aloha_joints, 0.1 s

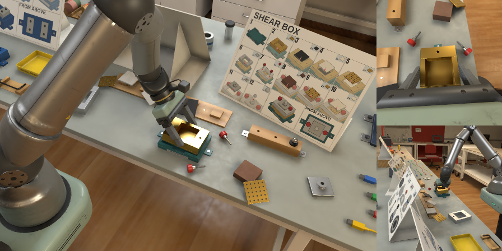R joints 44 38 39 126 -81 61 -37, 426 -209 49, -6 -60 -80, -100 -1 8, 84. Torso joints 529. Base. Camera -204 -481 802, 63 27 -73, 43 -90 5
[0.768, 0.668, 0.679, 2.194, -1.415, 1.056, -0.643, 0.76, 0.529, 0.000, 0.000, 0.000]

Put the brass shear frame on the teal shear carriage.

[0.749, 0.664, 0.665, 2.213, -1.465, 1.059, -0.571, 0.67, 0.530, 0.000, 0.000, 0.000]
